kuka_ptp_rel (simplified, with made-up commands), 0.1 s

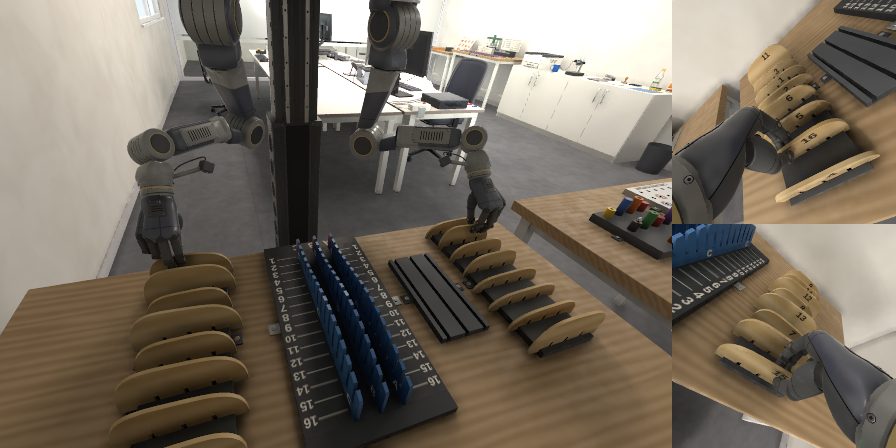R joints 18 -20 28 113 37 -67 -48, 306 -353 56, 3 0 -100, 100 -1 3, 14, tips 15 32 125, 23 61 125, 6 61 125, -10 40 66, -21 39 59. L joints 21 -3 28 100 31 -72 -53, 365 398 48, 3 1 -100, -100 1 -3, 3, tips 15 -37 124, 24 -54 126, 6 -54 126, -10 -40 66, -21 -39 59. Torso joints 688. Base. Camera 877 -217 517, -76 30 -58, 33 94 6

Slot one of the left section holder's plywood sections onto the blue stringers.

R: GRIP(14.6)
L: PTP_REL {A1 0.18, A2 0.72, A3 0.21, A4 1.43, A5 -0.25, A6 -2.20, A7 0.85}
L: GRIP(0.0)
L: SET_thumb({thumb_x 0.5, thumb_y -2.4, thumb_z -0.8})
L: SET_index({index_x -0.3, index_y 1.4, index_z -0.3})
L: SET_middle({middle_x -0.1, middle_y 1.5, middle_z -0.3})
